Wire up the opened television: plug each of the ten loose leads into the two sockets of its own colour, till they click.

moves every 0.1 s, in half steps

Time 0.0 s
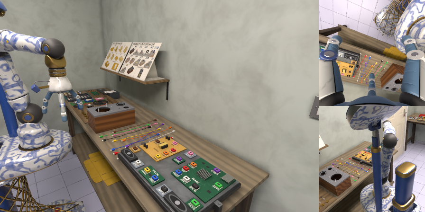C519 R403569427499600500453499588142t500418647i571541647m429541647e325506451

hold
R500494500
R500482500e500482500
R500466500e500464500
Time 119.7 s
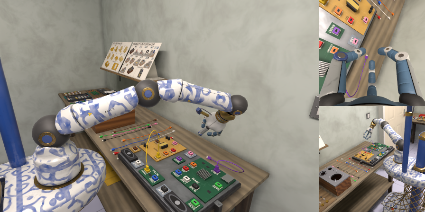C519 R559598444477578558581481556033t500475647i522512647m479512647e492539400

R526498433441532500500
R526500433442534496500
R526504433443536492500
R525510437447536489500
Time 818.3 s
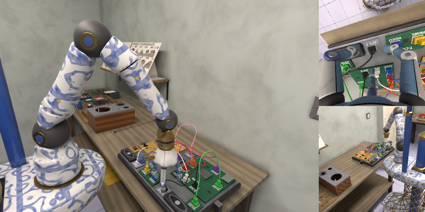C519 R509623389500600500514500599077t500459647i534519647m448530653e458497377

R498452499m476514492
R498436499m480511490
R499422502m483510489
R499408504m488507492
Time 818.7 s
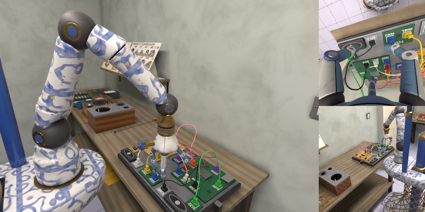C519 R509609389500600500514500599099t500459647i536521647m421546643e448493378

R488408521499496502500m493504495
R470420549499488502500
R455444577497480501500
R444474595498472499500
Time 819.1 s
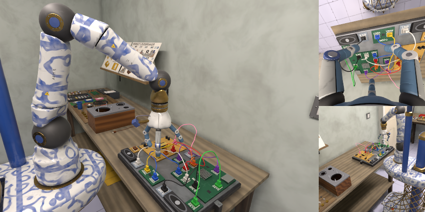C519 R501592402501600499503501600105t500459647i536521647m414550638e435488383

R439494603498462499500
R436502605497456501500
R436502605497454501500
R438502607497454501500
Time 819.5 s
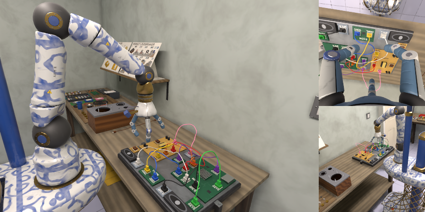C519 R487591424502600496471504596105t500459647i536521647m414550638e428487388

R438502607497454501500
R438502607497452503500
R438500605495454502500
R438500605497454503500
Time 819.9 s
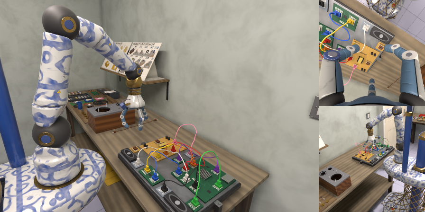C519 R474591447503600493440508579105t500459647i536521647m414550638e431487393

R436502605497454503500e549516530
R436502605497454501500
R438500605497454503500
R436500605497454503500
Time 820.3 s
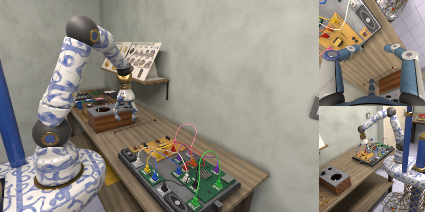C519 R459592470504599490416509553105t500459647i536521647m414550638e442492402

R438500605497454503500
R439500603497454503500
R439500603496458505500
R437500603497464503500
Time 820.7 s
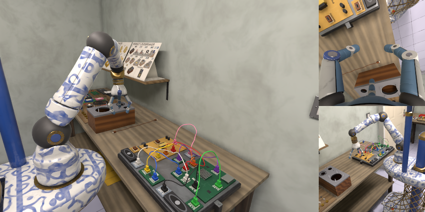C519 R445591493505599487403508522105t500459647i536521647m414550638e449502420

R442514596497470501500
R448538585499478502500
R465568562501488503500
R485598531502496501500
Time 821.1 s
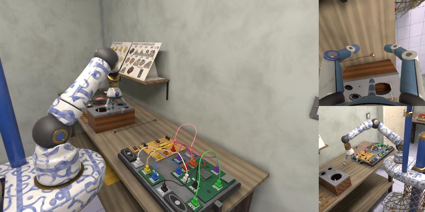C519 R435603509506599486401507508105t500459647i536521647m414550638e448515439

R497608508
R503600499e517538523
R503586499e517536519
R503572499
